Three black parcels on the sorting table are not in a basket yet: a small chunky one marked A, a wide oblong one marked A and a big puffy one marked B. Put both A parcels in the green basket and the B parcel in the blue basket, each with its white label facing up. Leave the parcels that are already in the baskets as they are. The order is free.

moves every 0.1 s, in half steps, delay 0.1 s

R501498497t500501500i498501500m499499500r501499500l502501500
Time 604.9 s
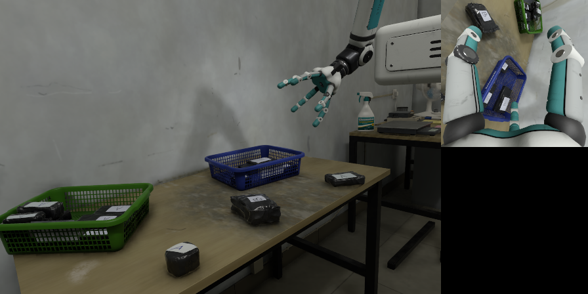C512 R565516480419556483467481593158t500410647i585472647m553573647r447573647l415472647e614398431

Rt500503499i499500499m497495501r503495501l506502501
Ri499500499m492489504r511485505l513504504
Rt500504500i498501500m492488504r511485505l514505504
Rt500506500i496502500m492490502r511485503l512504502
Rt500506501i495502500m495493501r511485502l508503501
Rt500504500i495501500m496495500r511485501l506502500
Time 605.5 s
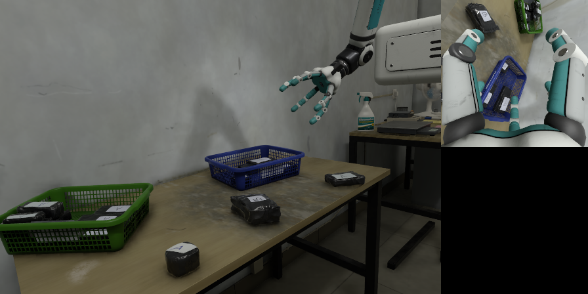C512 R565516480419556483467481593136t500416646i582474646m544560650r459557652l430477650e614398431

Ri496501500m496495500r511485500l506502500
Rm497495499r511485499l506502499
Rm497495499r511485498l505502499
Rm497495499r511486497l505502499
Rm496495498r510486495l505502498
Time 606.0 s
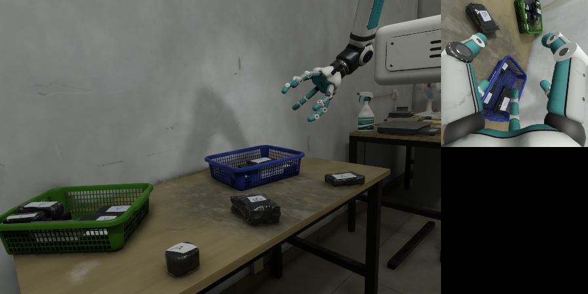C512 R565516480419556483467481593108t500420646i576475646m538552650r475534651l439480650e614398431

Rm496496498r510486494l505501498
Rt500499500m496496498r510486493l505501498
Rm497496498r509487492l505501498
Rt500499500m498497499r509488491
R500496496r509488490
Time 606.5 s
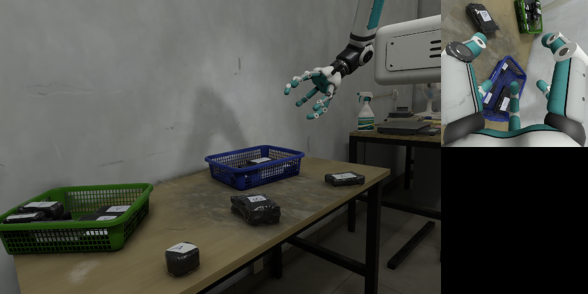C512 R565516480419556483467481593085t500419646i576475646m532545647r491513643l448483647e614398431

Rr508489490
R501498497r508489489
Rr507490488
Rr507491488
R498500494r506492487
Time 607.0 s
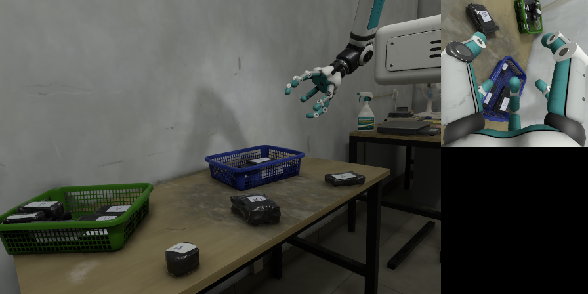C512 R565515480419556483467481593077t500419646i576475646m531543647r503495627l449483646e614397431

R485506478499500498500r505492487
R469514461497502497500r505493486
R451522444491506493500r504494486
R443526433487508488500r503496489
R438528426486508486500r501498491
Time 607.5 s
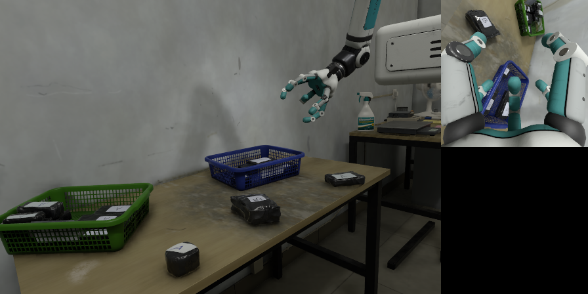C512 R558519473420558482469486594087t500419646i576475646m531543647r512484606l449483646e610396430

R434530423486508486500r500500493
R434532423483508485500r500501494
R436530422483508485500r500501495
R436530422483510485500
R435530425483510485500
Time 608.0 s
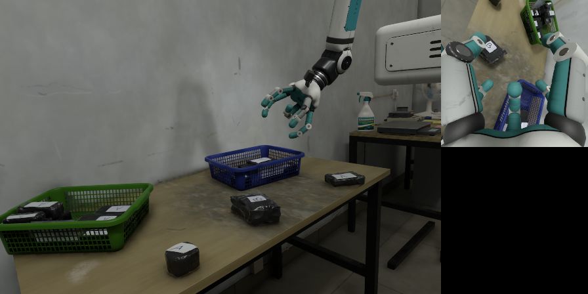C512 R540528452427565479475504597088t500419646i576475646m531543647r513483594l449483646e596394426

R435532425483508485500
R437532424483508485500
R437530424484510487500
R435530425484510487500
R435532425483508485500
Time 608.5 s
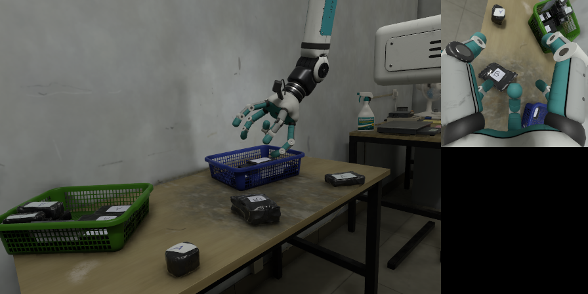C512 R521537432435571474486523596088t500419646i576475646m531543647r513483593l449483646e579396420

R435532425483508485500
R438530426484510487500
R438530426484510487500
R438530426484508487500
R438530426483508485500
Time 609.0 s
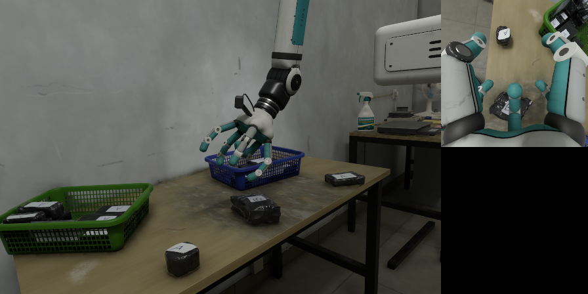C512 R502547411443575468499539592088t500419646i576475646m531543647r513483593l449483646e560402412

R439528430484508487500
R446526436487508490500
R457522446491506493500
R466516458494504496500
R475510471495502498500
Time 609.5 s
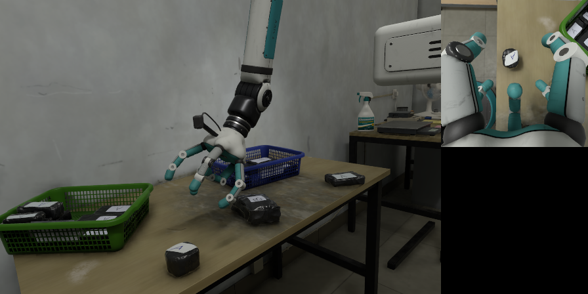C512 R486555393449577461511550586088t500419646i576475646m531543647r513483593l449483646e546410402

R486506482
R494502491
hold
hold
hold
hold
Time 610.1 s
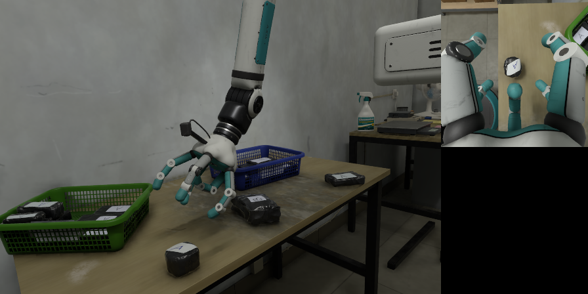C512 R482557388450577460512552584088t500419646i576475646m531543647r513483593l449483646e543412399

hold
R505496502
hold
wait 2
R492516490500498500500
R482534482500496500500
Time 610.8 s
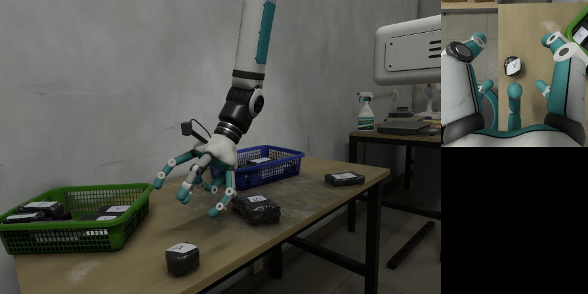C512 R482557389450577460512552584088t500419646i576475646m531543647r513483593l449483646e543412400

R475548476500494500500
R474556474500492500500
R480560478500494500500
R485556484501494502500
R492548490
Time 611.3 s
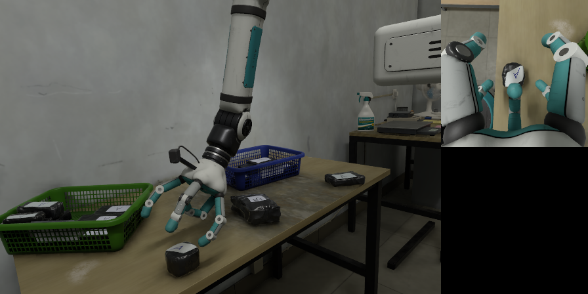C512 R475571383452577457508552585088t500419646i576475646m531543647r513483593l449483646e535426398

R496540495
R498530496
R501520497
R502508499
hold
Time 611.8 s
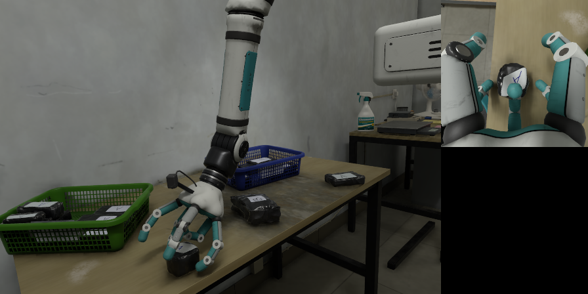C512 R474581381453577456506552585088t500419646i576475646m531543647r513483593l449483646e532436398

hold
Rm494491500l510503500
Rm494492501l509503501
Rm494492501l509503501
Rm494491500l509503501
